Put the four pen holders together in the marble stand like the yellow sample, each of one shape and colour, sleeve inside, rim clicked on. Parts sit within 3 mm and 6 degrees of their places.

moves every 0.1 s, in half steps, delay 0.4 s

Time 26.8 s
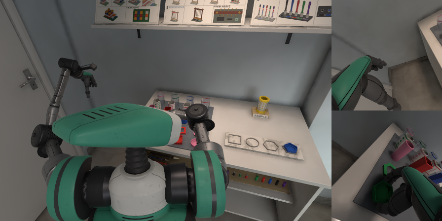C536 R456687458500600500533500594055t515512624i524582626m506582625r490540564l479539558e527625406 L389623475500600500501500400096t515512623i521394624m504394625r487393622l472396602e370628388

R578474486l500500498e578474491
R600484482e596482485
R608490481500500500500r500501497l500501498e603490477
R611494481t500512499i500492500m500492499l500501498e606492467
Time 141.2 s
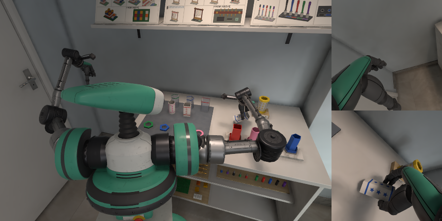C536 R608675470518597486549503587039t515519624i523574625m506572625r490542556l478542551e588632370 L376623511500600500501500400096t515512623i521394624m504394625r487393622l472396602e357629424

R497494510480502467500
R496496508482502466500
R494498509483502468500e490498543
R496498508483502468500
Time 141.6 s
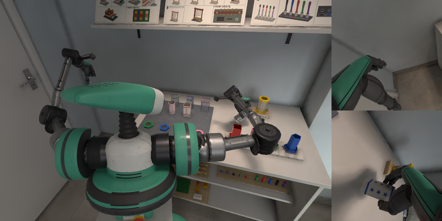C536 R608673471540588473552502585039t515519624i523574625m506572625r490542556l478542551e588632379 L376623511500600500501500400096t515512623i521394624m504394625r487393622l472396602e357629424

R499496508483502468500
R498502507483502470500
R498502507485502474500
R498506504489502478500
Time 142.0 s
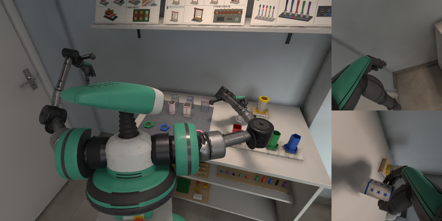C536 R608672473558572462554502584039t515519624i523574625m506572625r490542556l478542551e586632388 L376623511500600500501500400096t515512623i521394624m504394625r487393622l472396602e357629424

R498510504491502484500
R500520503
R501526502498500497500
R502520499
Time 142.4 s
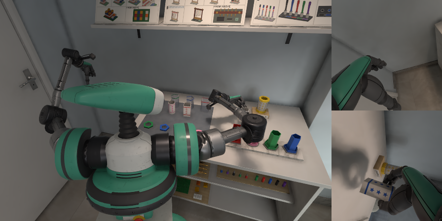C536 R609671474571553453555500583039t515519624i523574625m506572625r490542556l478542551e583633396 L376623511500600500501500400096t515512623i521394624m504394625r487393622l472396602e357629424

hold
hold
hold
R500506500
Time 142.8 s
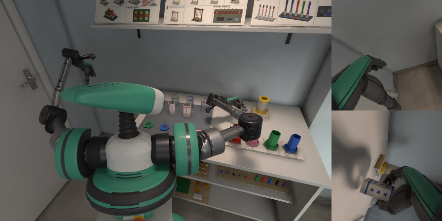C536 R609675475574545450556500583039t515519624i523574625m506572625r490542556l478542551e582634399 L376623511500600500501500400096t515512623i521394624m504394625r487393622l472396602e357629424

R500512500
R500516500
R500514500
R500510500
Rt501511498i499494499m500495499r500501500
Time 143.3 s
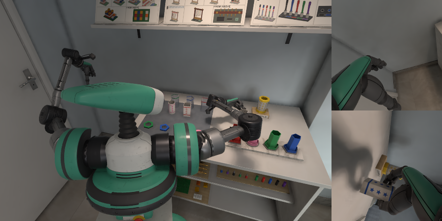C536 R609676475574545450556500583039t515519624i523574625m506572625r490542556l478542551e582635400 L376623510500600500501500400096t515512623i521394624m504394625r487393622l472396602e357629424

Rt500504500i500498500m500498500r500501500
Rt500499500i500501500m500501500r500499500
Rt500499500i500501500m500501500r500499500
Rt500499500i500502500m500502500
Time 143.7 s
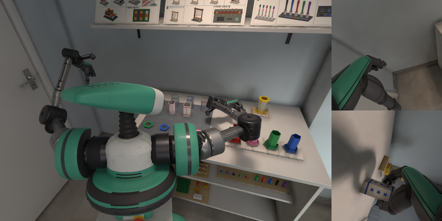C536 R609679475574545450556500583039t515519624i523574625m506572625r490542556l478542551e581635400 L376623511500600500501500400096t515512623i521394624m504394625r487393622l472396602e357629424

Rt500498500i500502500m500502500
Rt501495500i500506500m500507500r500500501l500499501
Rt501489500i500510500m500512500r500498503l501497503
R499498498t500491500i500510500m500511500r500499506l500499503
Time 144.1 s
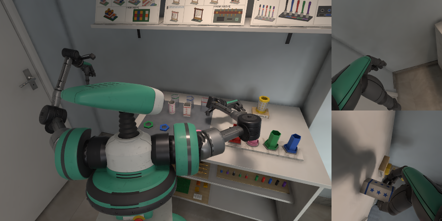C536 R609679475574545450556500583042t515517624i523576626m506573625r490542556l478542551e581635400 L376623510500600500501500400096t515512623i521394624m504394625r487393622l472396602e357629424

Rr500499504l501498505
Rm500503500r500500503
Rr500500502l500500502
R500496500r500500502l500500502
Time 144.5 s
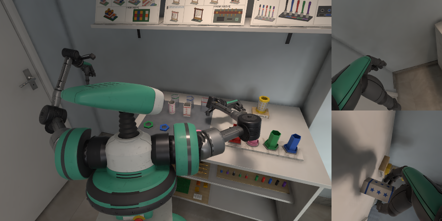C536 R609679475574545450556500583058t515510625i523583626m506582625r490541558l478540553e581635400 L376623510500600500501500400096t515512623i521394624m504394625r487393622l472396602e357629424

R497482502r500500502
R494464505501500502500t500503500i500498500m500497500r500500504l501499503
R491450504504498505500t500505500i500496500m500495500r500500503
R494448502504498509500m500495500
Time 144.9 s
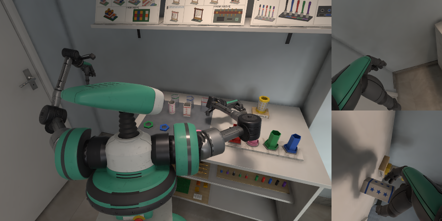C536 R609679475574545450556500583066t515506624i523588626m506587625r490540562l478540556e581635400 L376623510500600500501500400096t515512623i521394624m504394625r487393622l472396602e357629424

R497462500509496518500t500504500i500496500m500495500
R503478498512492526500t500504500i500496500m500497500
R505488496514490532500i500499500
R506488495515492534500t500501500i500499500
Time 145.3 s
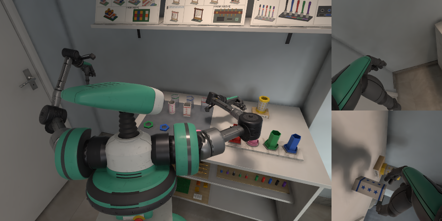C536 R607671476573548451555500583060t515509624i523585626m506584625r490540566l479539559e582634399 L376623511500600500501500400096t515512623i521394624m504394625r487393622l472396602e357629424

R505488494514492535500t500503500i500498500m500498500
R505488494515490536500t501500500i500498500m499500500
R508488494517490535500t501500500m500501500
R511488494517490535500t500499500m500501500
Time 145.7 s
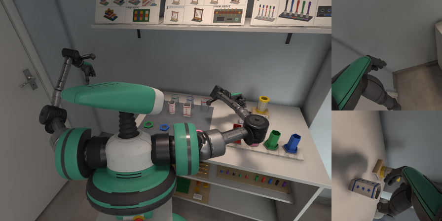C536 R607668476565565460550503586052t515513624i523582626m506580625r490540566l479539560e584632393 L376623510500600500501500400096t515512623i521394624m504394625r487393622l472396602e357629424

R510490493517492535500
R508490494517492535500
R508490494517490535500
R511490494515490534500
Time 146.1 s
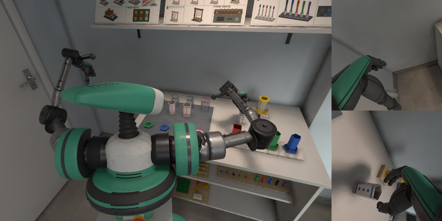C536 R608666475548583473543504590051t516514624i523580626m506580625r490540566l479539560e587631384 L376623510500600500501500400096t515512623i521394624m504394625r487393622l472396602e357629424

R510494493514492535500
R508494494514492532500
R508494497513492528500
R508496497511494522500
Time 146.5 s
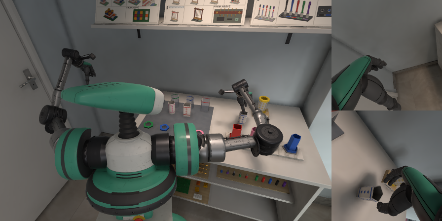C536 R609665475527595486536503593051t515514624i523580626m506580625r490540566l479539560e588631376 L376623511500600500501500400096t515512623i521394624m504394625r487393622l472396602e357629424

R505504496508496517500
R502510496504498512500
hold
R502502499
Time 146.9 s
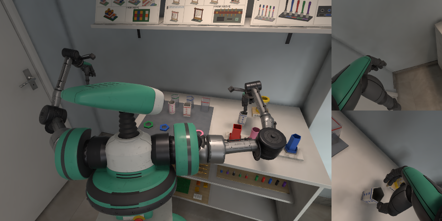C536 R610664474507600497530501596051t515514624i523580626m506580625r490540566l479539560e588631371 L376623510500600500501500400096t515512623i521394624m504394625r487393622l472396602e357629424

hold
hold
hold
hold
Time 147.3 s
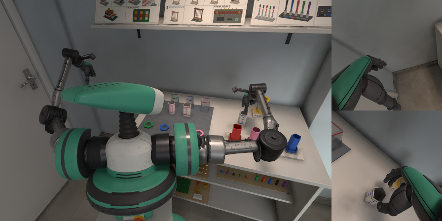C536 R610665474500600500528500596051t515514624i523580626m506580625r490540566l479539560e588631369 L376623510500600500501500400096t515512623i521394624m504394625r487393622l472396602e357629424

R497500500
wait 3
R500514500500498500500
R500526500
R500534500500498500500
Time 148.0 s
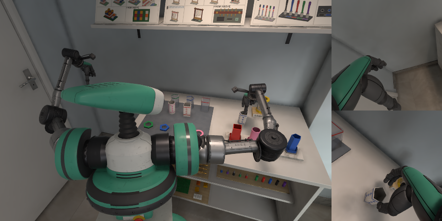C536 R610666474500600500528500596051t515514624i523580626m506580625r490540566l479539560e588631369 L376623510500600500501500400096t515512623i521394624m504394625r487393622l472396602e357629424

R500536500
R500534500
R500528500e500506497
R500514500e502506499
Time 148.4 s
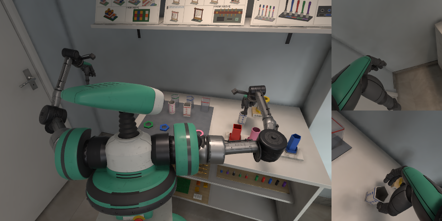C536 R610669474500600500527500596051t515514624i523580626m506580625r490540566l479539560e588631369 L376623510500600500501500400096t515512623i521394624m504394625r487393622l472396602e357629424

R499504498e502504499
Re502500499
Rt500503500i500497500m500497500
Rt500505500i500495500m500495500
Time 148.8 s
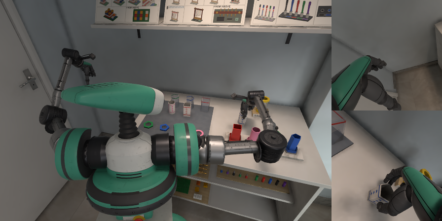C536 R610676474500600500527500596051t515514624i523580626m506580625r490540566l479539560e588632368 L376623510500600500501500400096t515512623i521394624m504394625r487393622l472396602e357629424

Ri500495500m500495500
Rt500504500i500494500m500495500
R500498500t500504500i500494500m500495500
Rt500504500i500494500m500495500
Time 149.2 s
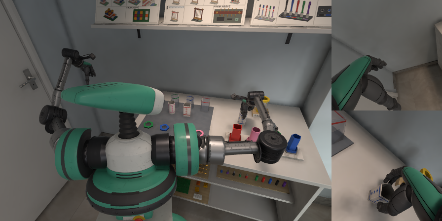C536 R610676474500600500527500596049t515515624i523579626m506579625r490540566l479539560e588632368 L376623510500600500501500400096t515512623i521394624m504394625r487393622l472396602e357629424

Rt500499500i500494500m500495500
Rt500505499i500497499m500498499
Rt501513497i500495498m500496498r500500497l500501498
Rt501521496i499494498m500494498l501500497
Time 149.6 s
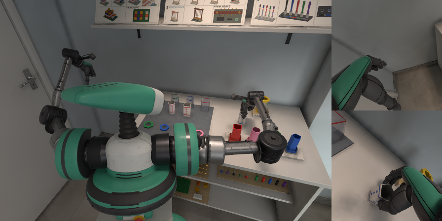C536 R610676474500600500527500596038t515519625i523572626m506573625r490540566l479539560e588632368 L376623510500600500501500400096t515512623i521394624m504394625r487393622l472396602e357629424

R500496500t501520496i499492498m500493498r500500497
R500478500i499490498m500491497r500500497l501500497
R502458499m500490497r500500497
R511444484t502518496l500500498
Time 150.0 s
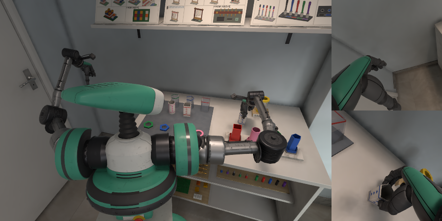C536 R610676474500600500527500596036t515520624i524570625m506571625r490540565l479539559e588632368 L376623510500600500501500400096t515512623i521394624m504394625r487393622l472396602e357629424

R518444474r500500497l500500498
R516464478
Rr500501497l500501498
hold
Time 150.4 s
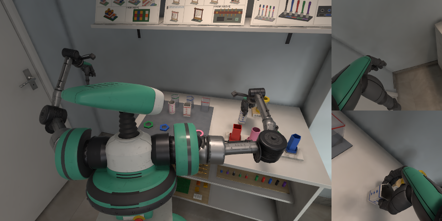C536 R610670474500600500527500596034t515521624i524570625m506571625r490540561l479539555e588632368 L376623511500600500501500400096t515512623i521394624m504394625r487393622l472396602e357629424

hold
R500480500r499501498l500501499
R504460495
R518452477
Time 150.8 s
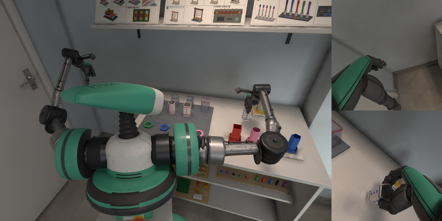C536 R612664470500600500527500596034t515521624i524570625m506571625r491541558l479540553e588632366 L376623510500600500501500400096t515512623i521394624m504394625r487393622l472396602e357629424

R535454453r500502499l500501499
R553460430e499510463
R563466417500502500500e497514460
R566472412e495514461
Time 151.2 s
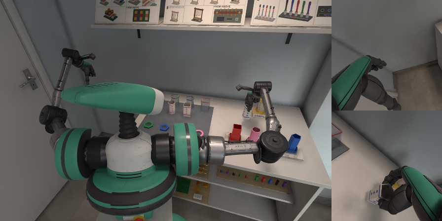C536 R613659469500600500527500596034t515521624i524569625m506571625r490542556l478541552e588631367 L376623511500600500501500400096t515512623i521394624m504394625r487393622l472396602e357629424

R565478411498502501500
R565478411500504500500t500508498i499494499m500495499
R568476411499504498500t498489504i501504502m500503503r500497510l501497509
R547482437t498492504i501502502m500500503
